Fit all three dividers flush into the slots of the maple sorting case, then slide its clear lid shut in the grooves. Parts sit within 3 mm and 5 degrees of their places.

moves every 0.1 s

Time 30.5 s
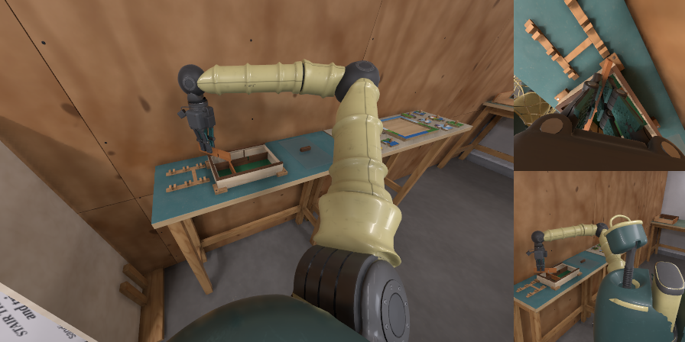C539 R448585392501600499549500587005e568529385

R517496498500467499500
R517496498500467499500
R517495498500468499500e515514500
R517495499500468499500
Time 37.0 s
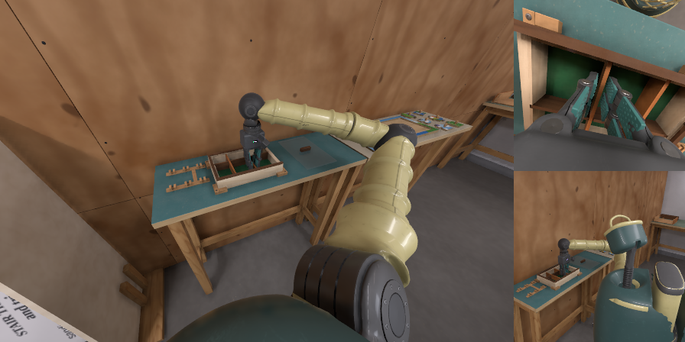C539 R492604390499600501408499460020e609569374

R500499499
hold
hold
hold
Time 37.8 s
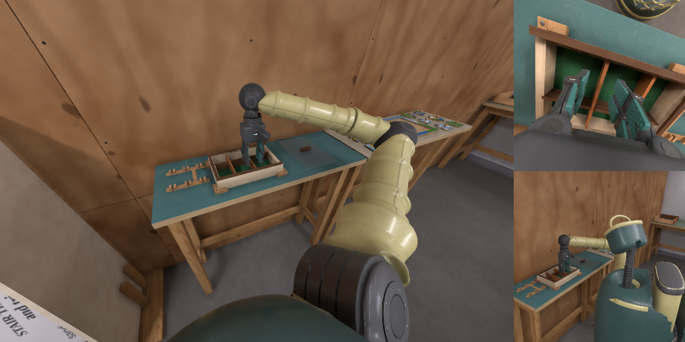C539 R492597390499600501408499460044e608568374

R513462509497511499500
R526466516495518498500
R535478522493524498500
R537492523493527498500
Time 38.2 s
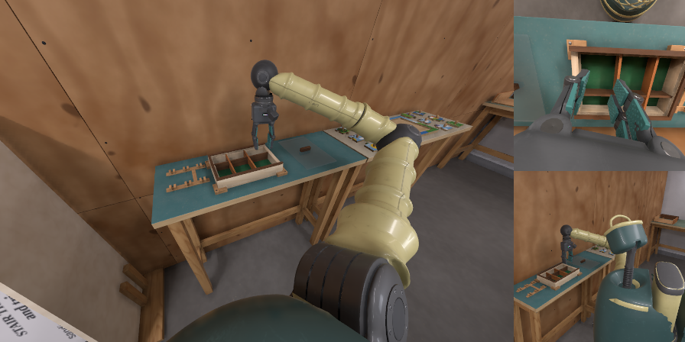C539 R504583398499600492401498489044e611569373

R526499516495519499500
R513501508498509499500
R506500503499505499500
R504500501499504499500
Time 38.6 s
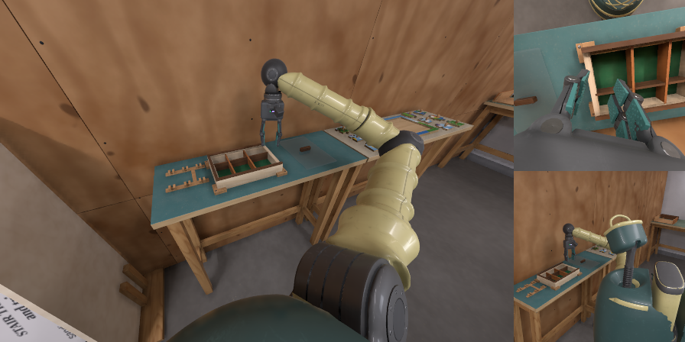C539 R509583401498599488400499504044e613574370

R504499501499504500500
R504499502499504500500
R505500503499504500500
R505501504499504500500
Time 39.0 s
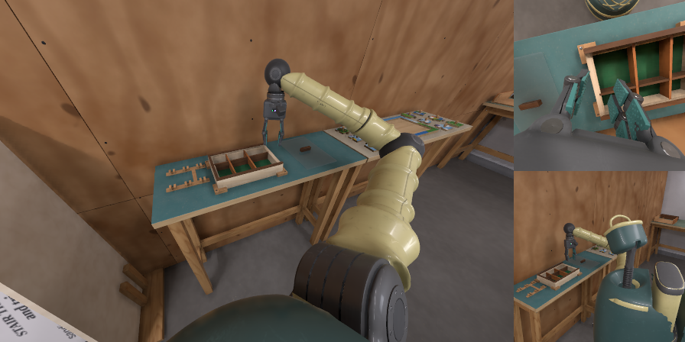C539 R512583403497599487400499510044e615575370

R506501504499504500500
R506500504499504500500
R505499503499504500500
R505499502499504500500
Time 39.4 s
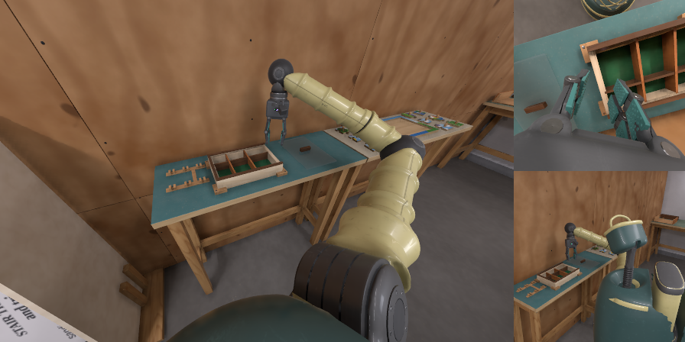C539 R514583405496599485401499516044e615577369

R504500502500504500500
R504499502500504500500
R505499503499504500500
R510499506498507500500
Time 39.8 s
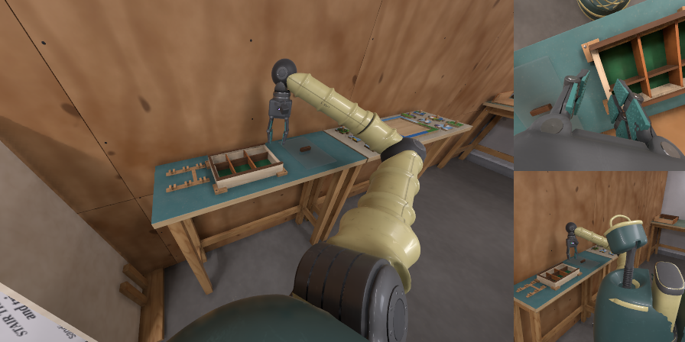C539 R517583407495599484403499523044e617579368

R515500509497510501500
R518501511497512501500
R518500511497513501500
R520499512496515501500
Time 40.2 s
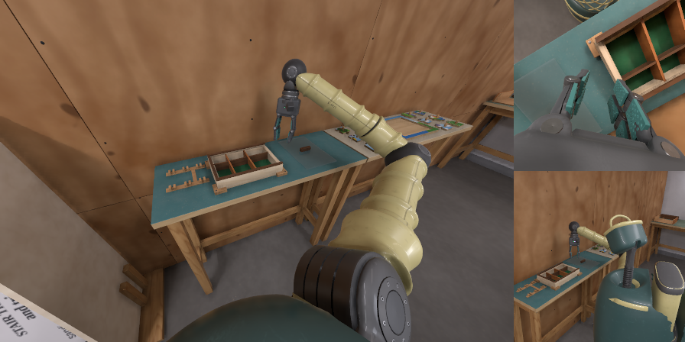C539 R525583411489597480409498541044e620582365

R528499517495521502500
R536499522494527504500e520504481
R540499525495529505500e521503478
R545502529494534506500
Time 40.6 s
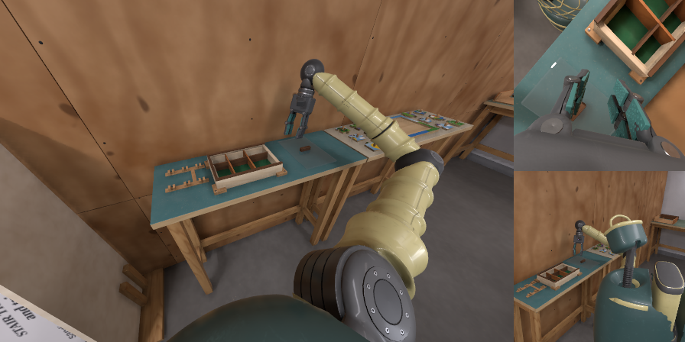C539 R536583419479595478425499566044e625584358

R549507530495535507500
R539514524497528506500
R521521515498517504500
R509522505500508502500
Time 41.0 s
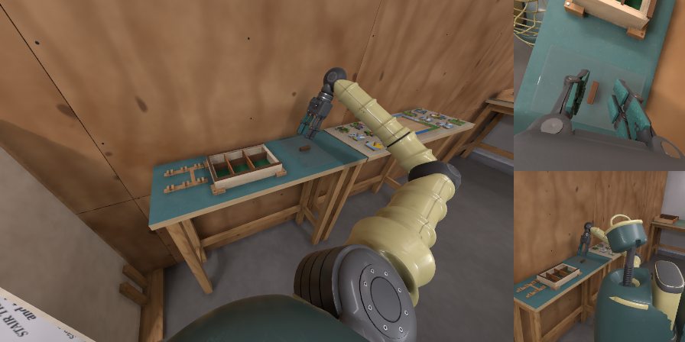C539 R552591429461591483459499591044e631589347

R501517499501503500500
R497509496
R494503495
R495500495
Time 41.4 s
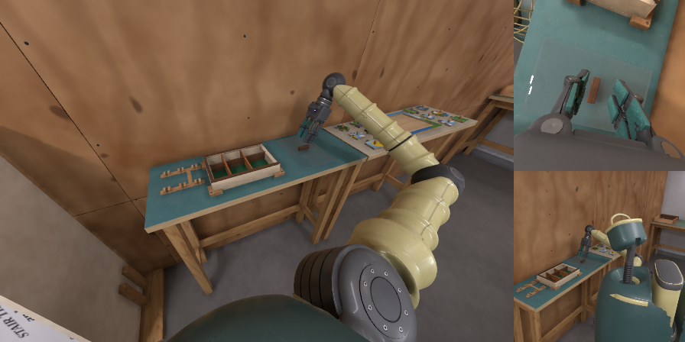C540 R549596426461591485460499592044e630591341

hold
hold
hold
hold
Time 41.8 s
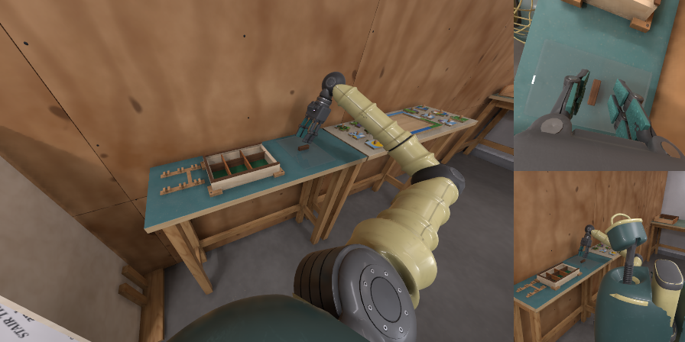C540 R549595425462591485460498592044e630591341

hold
R499501500
R499502501
hold
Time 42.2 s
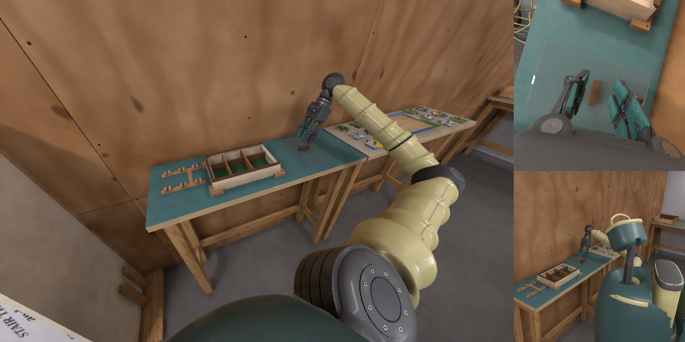C540 R550595426462591485460498592044e631591342

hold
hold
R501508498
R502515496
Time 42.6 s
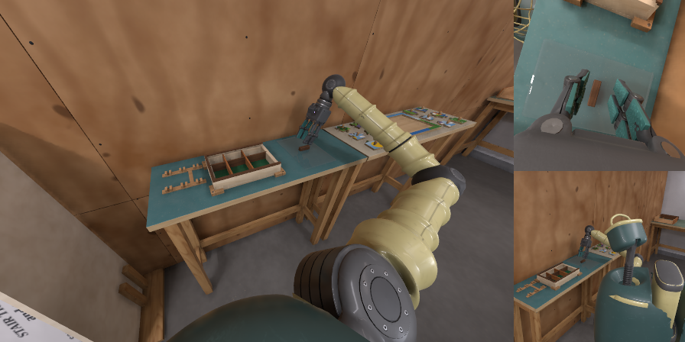C540 R551598427462591485460498592044e632591343

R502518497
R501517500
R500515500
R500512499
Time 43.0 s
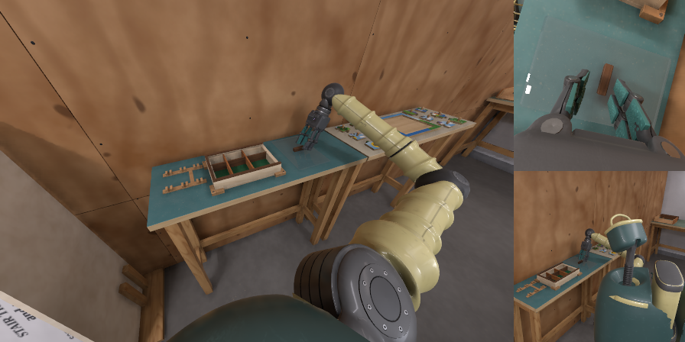C540 R551604427462591485460499592044e634593340

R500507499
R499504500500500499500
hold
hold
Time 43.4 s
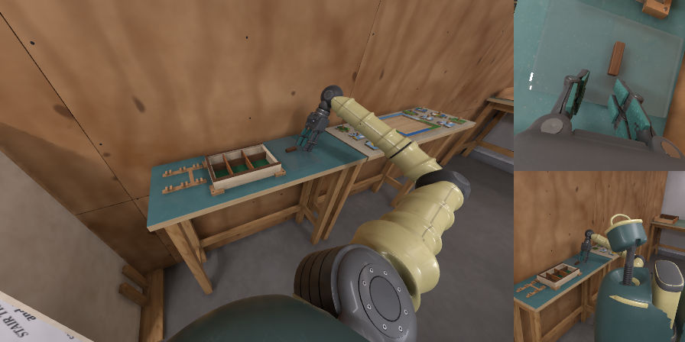C540 R551606427462591485460499592044e634593340

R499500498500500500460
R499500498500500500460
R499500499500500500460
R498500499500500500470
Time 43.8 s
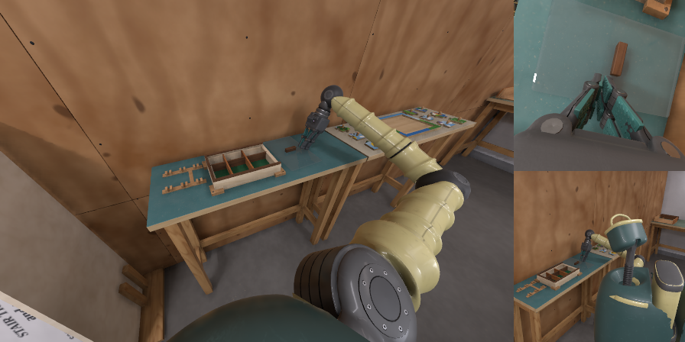C540 R551606427462591485460499592004e634593340

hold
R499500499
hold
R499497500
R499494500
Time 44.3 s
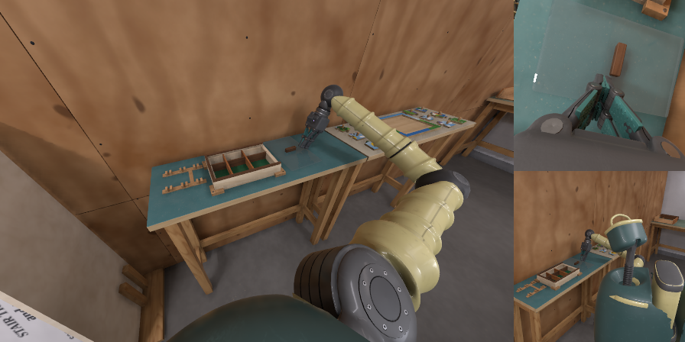C540 R551605427462591485460499592000e634593340

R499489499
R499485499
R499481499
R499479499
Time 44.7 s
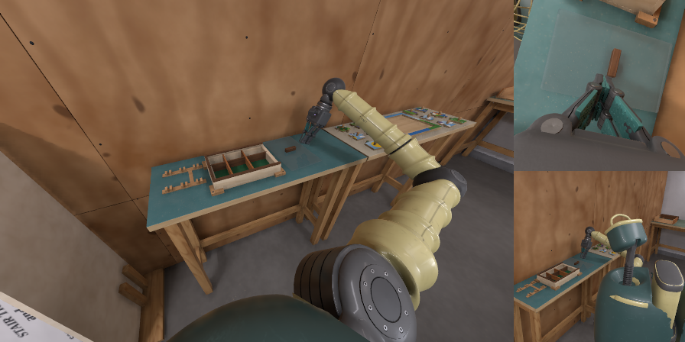C540 R551598426462591485460499592000e633592341

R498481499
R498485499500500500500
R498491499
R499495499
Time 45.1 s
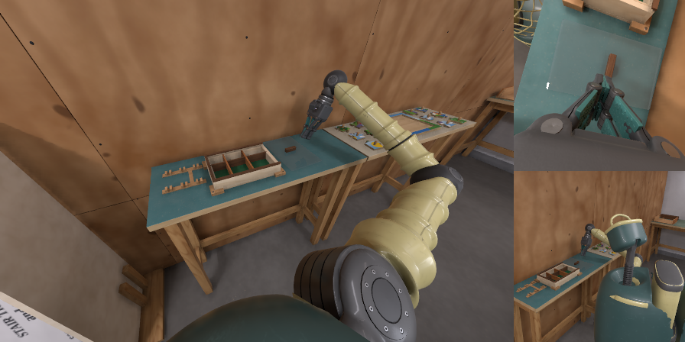C540 R551593426462591485460499592000e631591344

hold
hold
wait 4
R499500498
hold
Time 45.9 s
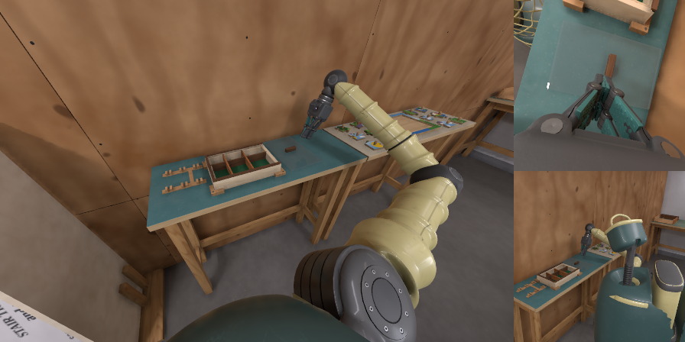C540 R551592426462591485460499592000e631591344

hold
hold
R494501498500500500540
R488502497500499500540
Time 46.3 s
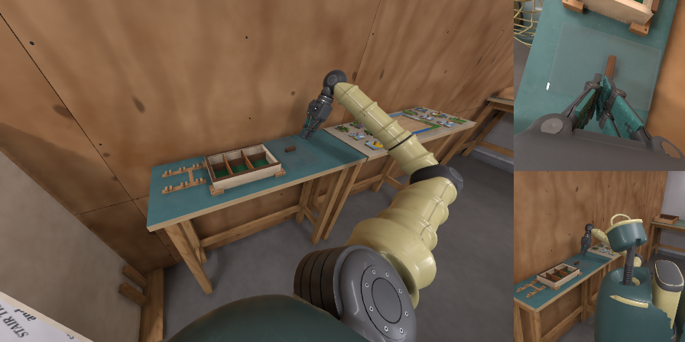C540 R550593426462591485460499592003e631591344

R482504496500498500540
R477506495500498500520
R471507494500498500500
R468507493500497499500e496493506
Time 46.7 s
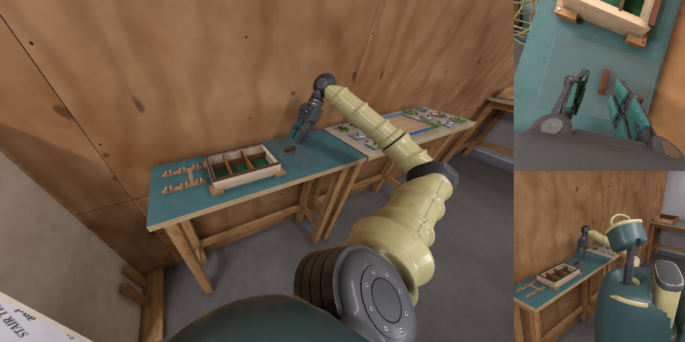C540 R541595424463591484458499591044e629590346

R477505495
R488503497
R495502499
R498501500
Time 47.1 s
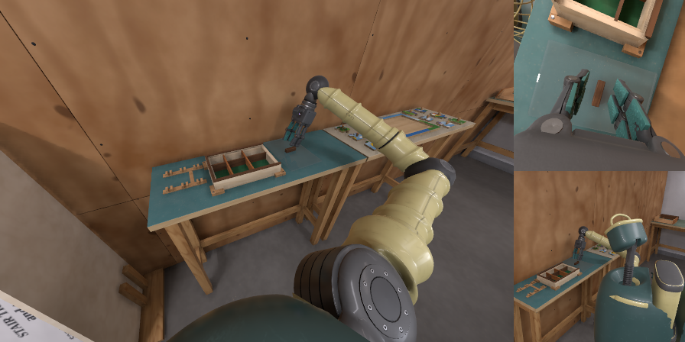C540 R535597423464592483456499590044e628588349

hold
hold
hold
hold
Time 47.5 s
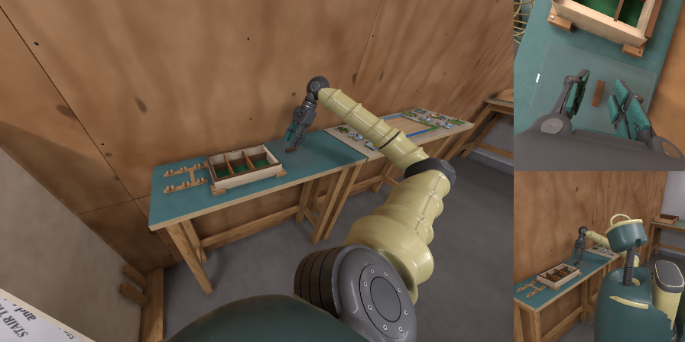C539 R536597424464592483456499590044e629588350

hold
R501501500
hold
R500501500
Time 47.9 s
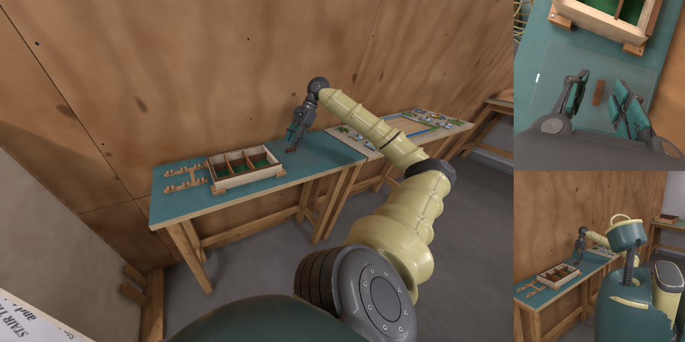C539 R536597425464592483456499590044e630588350

hold
hold
R497506500
R496512502
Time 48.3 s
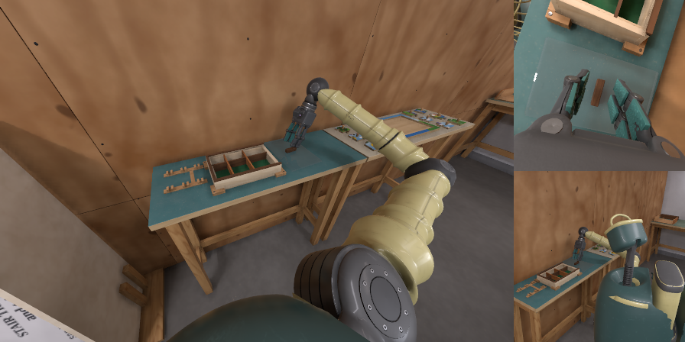C539 R536599425464592483456499590044e629588349

R497515501
R498515500
R499513499
R499510499
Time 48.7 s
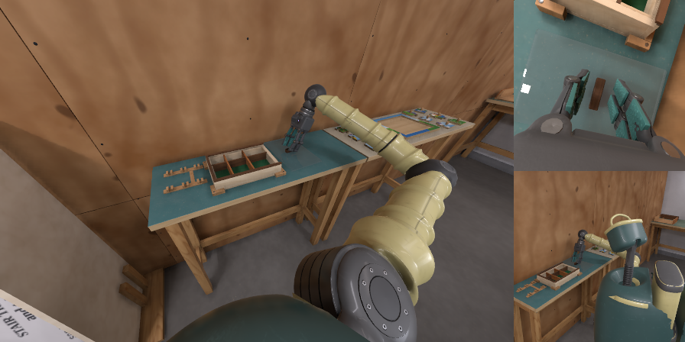C539 R535604425464592483456499590044e630589348

R499507498
R499504498
hold
hold
R500500499500500500460
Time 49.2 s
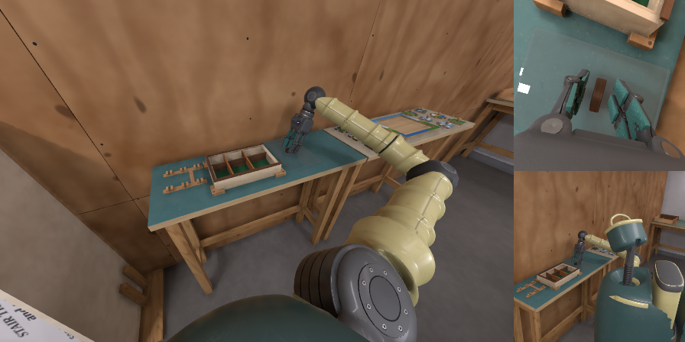C540 R535606425464592483456499590044e630589347

R500500499500500500460
R499500499500500500460
R499500500500500500474
hold
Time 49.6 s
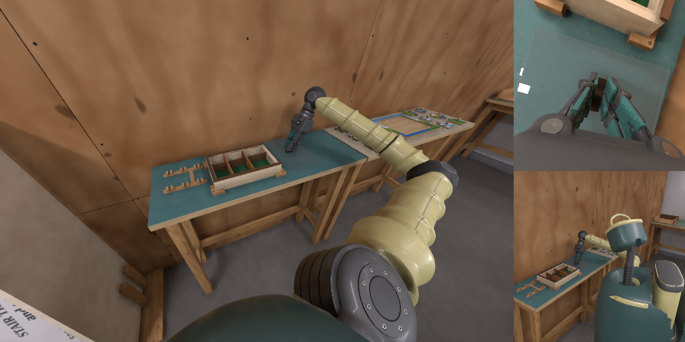C539 R535606425464592483456499590016e630589348

R499501499
R499499499
R499497499
R499492499
R499486499
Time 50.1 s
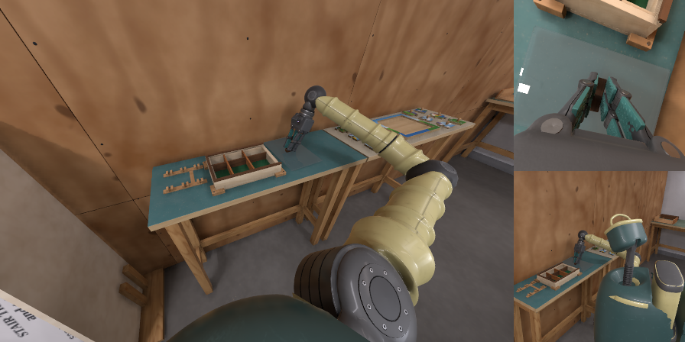C540 R535605425463591483456499590016e630589348

R499481499
R498478499
R498478498
R498482498
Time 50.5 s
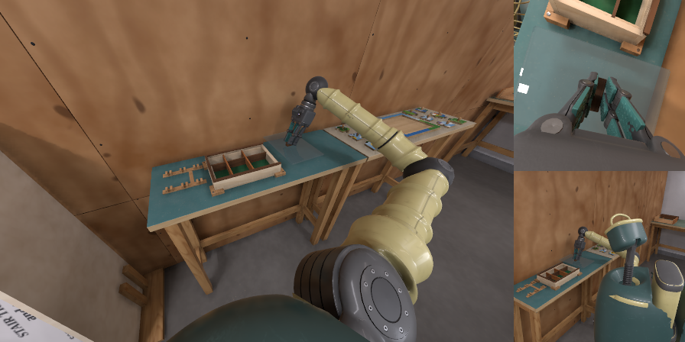C540 R534598425463591483456499590016e627588349

R498487498
R498491499
hold
hold
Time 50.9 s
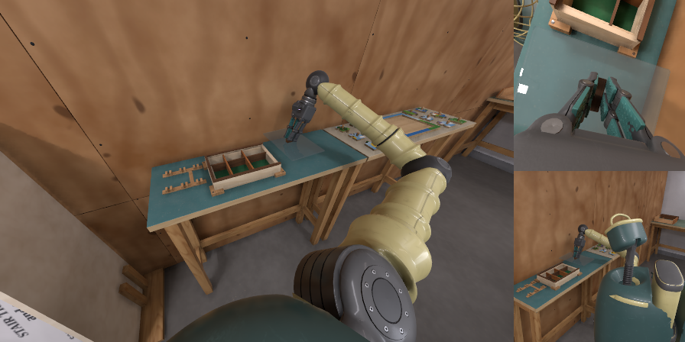C540 R534593424463592483456499590016e626587350

hold
hold
hold
R499499499
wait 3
R502499498500504500500
